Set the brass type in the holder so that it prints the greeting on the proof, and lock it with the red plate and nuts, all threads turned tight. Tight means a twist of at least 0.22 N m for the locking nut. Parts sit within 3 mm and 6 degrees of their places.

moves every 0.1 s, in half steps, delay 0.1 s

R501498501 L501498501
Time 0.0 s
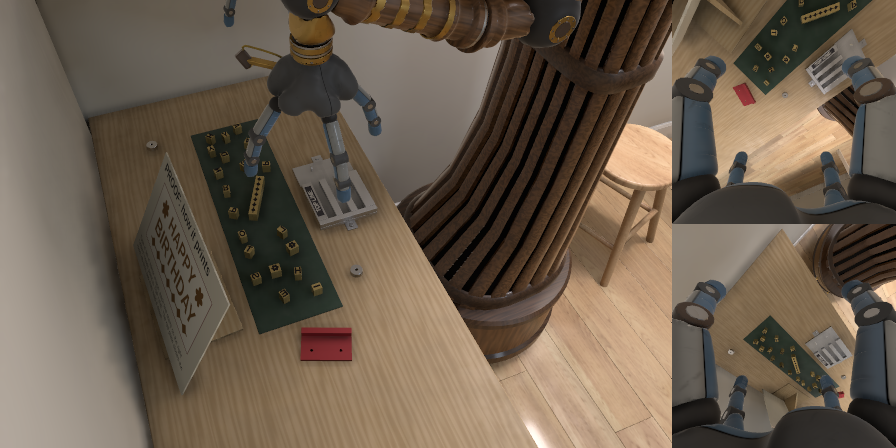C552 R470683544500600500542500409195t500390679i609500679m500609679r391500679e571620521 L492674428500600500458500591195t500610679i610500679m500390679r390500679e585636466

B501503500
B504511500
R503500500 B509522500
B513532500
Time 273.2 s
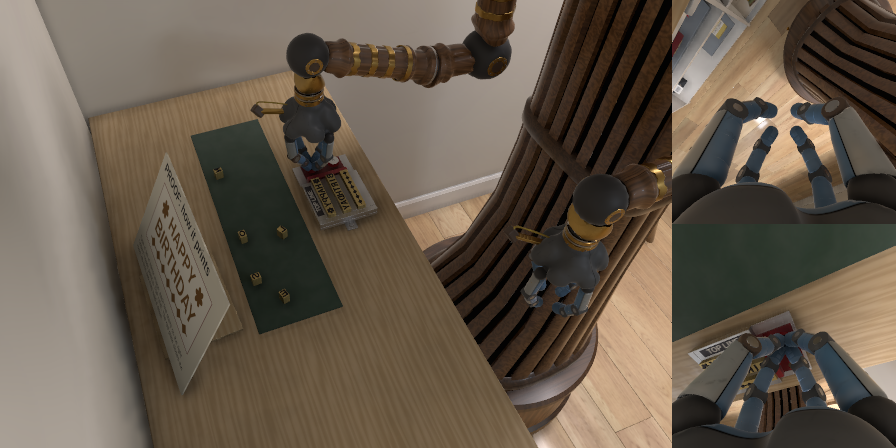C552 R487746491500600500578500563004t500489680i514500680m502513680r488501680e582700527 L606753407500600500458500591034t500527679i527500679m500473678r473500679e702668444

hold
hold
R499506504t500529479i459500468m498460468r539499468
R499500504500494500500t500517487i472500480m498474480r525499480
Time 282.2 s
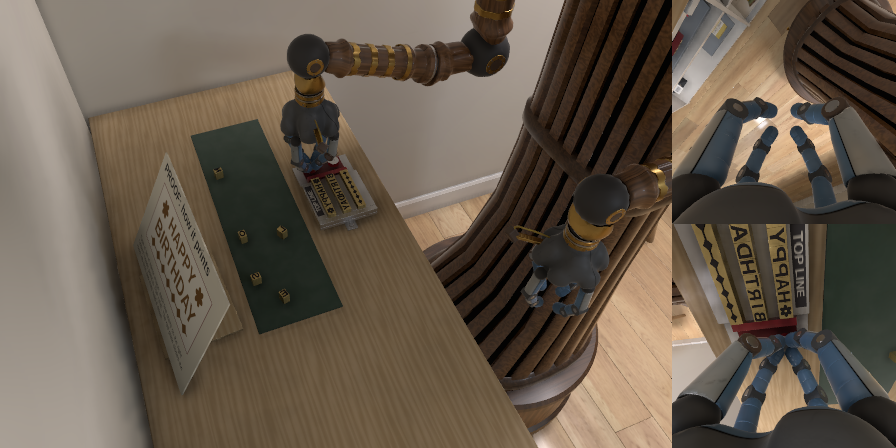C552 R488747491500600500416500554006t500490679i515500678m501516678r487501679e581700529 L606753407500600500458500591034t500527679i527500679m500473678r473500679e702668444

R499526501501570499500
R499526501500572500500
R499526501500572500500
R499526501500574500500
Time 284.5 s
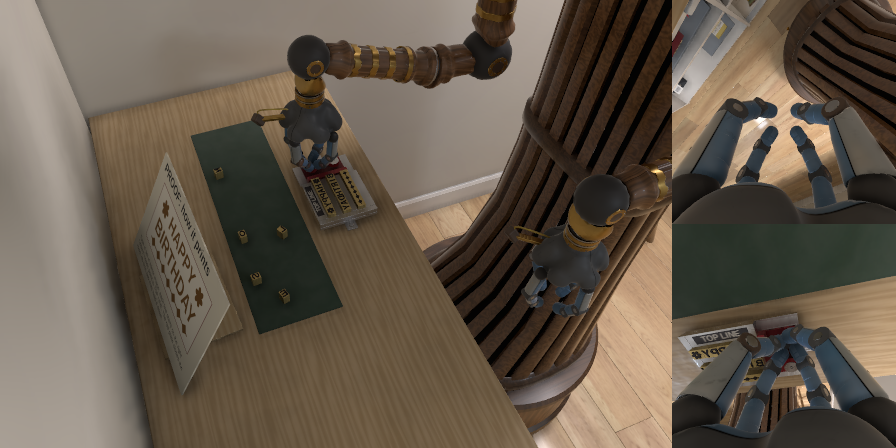C552 R488747490499600500557501582005t500491678i516493679m510515678r489508678e582700527 L606753407500600500458500591034t500527679i527500679m500473678r473500679e702668444

Re511500488
R499526507
Re509500490
hold
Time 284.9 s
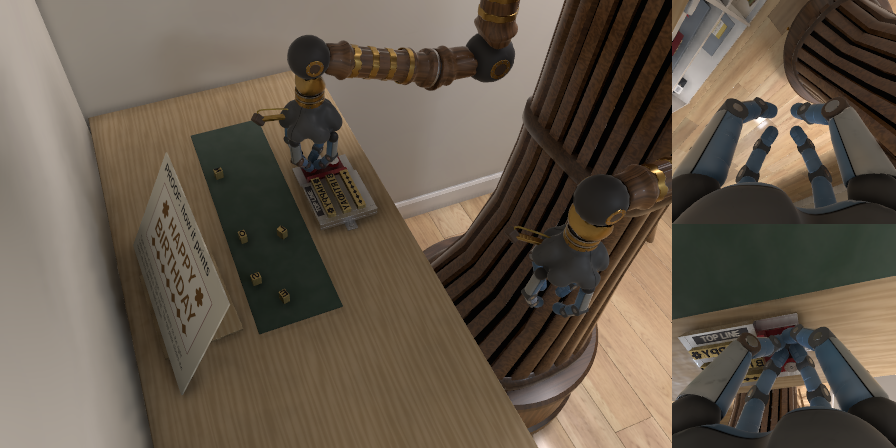C552 R488747490499600500557501582005t500491678i516493679m510515678r489508678e583700524 L606753407500600500458500591034t500527679i527500679m500473678r473500679e702668444

Re509500487
hold
Re509498484
hold
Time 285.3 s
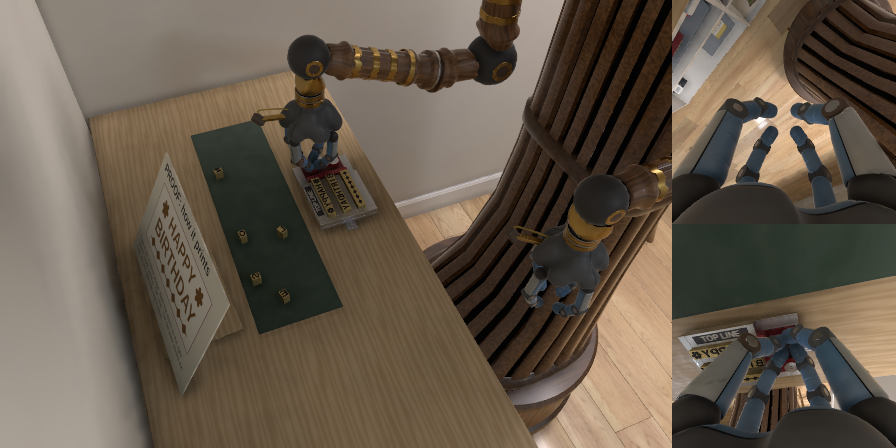C552 R488747490499600500557501582005t500490678i516493679m510515678r489508678e584700522 L606753407500600500458500591034t500527679i527500679m500473678r473500679e702668444

Re509498484
hold
Re511498483
hold
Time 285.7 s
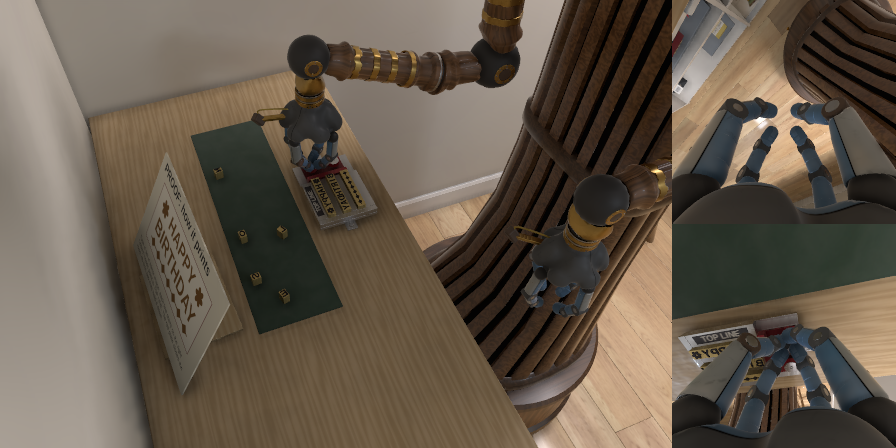C552 R488747490499600500557501582005t500490678i516493679m510515678r489508678e585699519 L606753407500600500458500591034t500527679i527500679m500473678r473500679e702668444

Re509498481
Re510498477
hold
Re509498478
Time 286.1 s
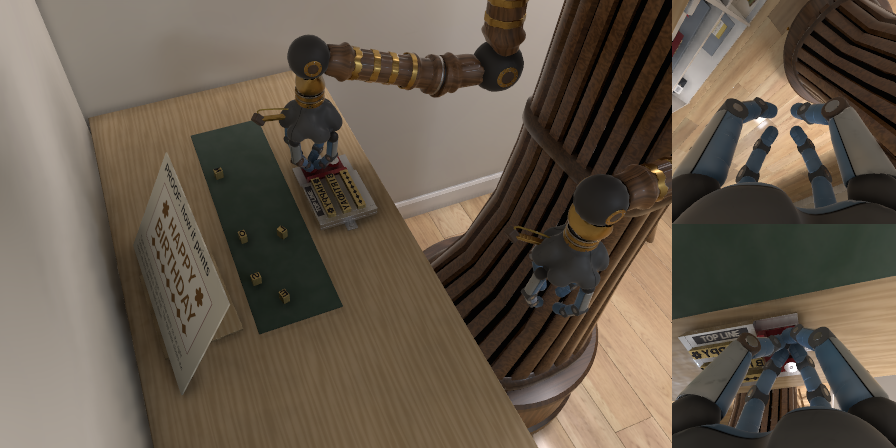C552 R488747491499600500557501582005t500490678i516493679m510515678r489508678e586699515 L606753407500600500458500591034t500527679i527500679m500473678r473500679e702668444

Re509496473
Re510496474
Re509496476
Re509496473
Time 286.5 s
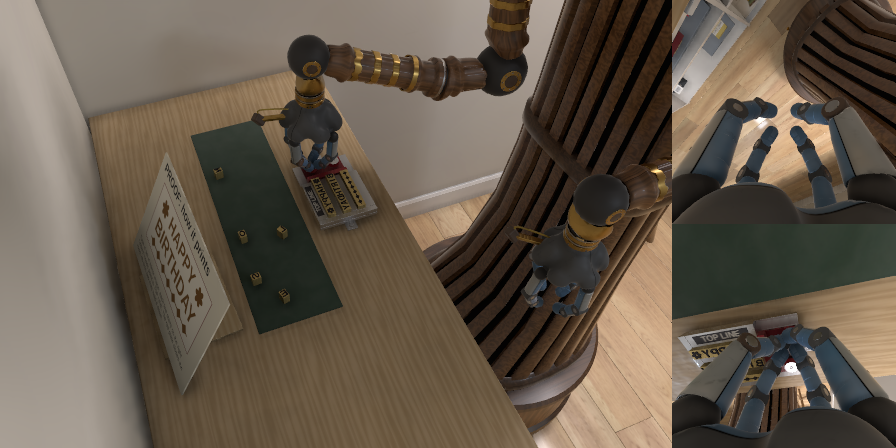C552 R488747491499600500557501582005t500490678i516493679m510515678r489508678e587698511 L606753407500600500458500591034t500527679i527500679m500473678r473500679e702668444

R497526506e509494470
Re507492469
Re508492467
Re508492464
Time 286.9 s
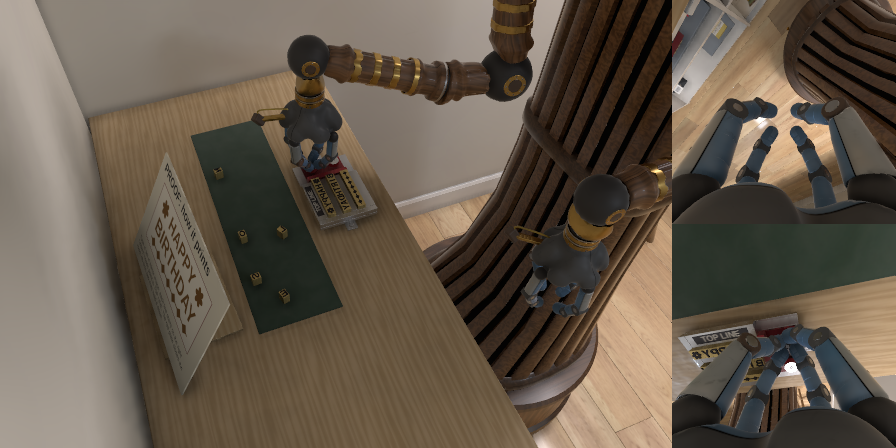C552 R488747491499600500557501582005t500490678i516493679m510515678r489508678e588697505 L606753407500600500458500591034t500527679i527500679m500473678r473500679e702668444

Re508492461
Re508490461
Re507488460
Re507486457
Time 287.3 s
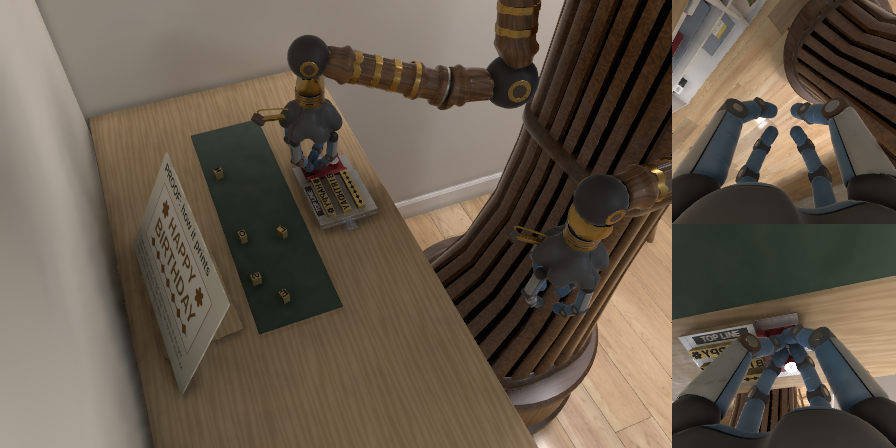C552 R488747491499600500557501582005t500490678i516493679m510515678r489508678e590695495 L606753407500600500458500591034t500527679i527500679m500473678r473500679e702668444

Re504486455
Re503484452
Re503482452
Re501482452
